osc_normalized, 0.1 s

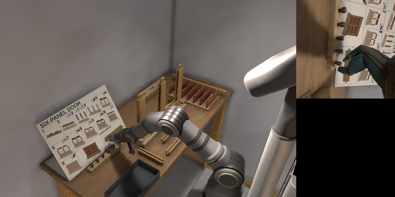R 640 -41 47, 32 -56 -77, 87 50 0, 11, tips 13 23 105, 13 56 106, 5 36 62. Base. Camera -64 662 979, 48 -67 -56, -81 -58 0

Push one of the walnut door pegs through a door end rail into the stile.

[0.000, 0.000, 0.000, 0.000, 0.000, 0.000, 0.72, 0.000, 0.000, 0.000, 0.000, 0.000, 0.000, 0.000, 0.000, 0.000, 0.000, 0.000, 0.000]
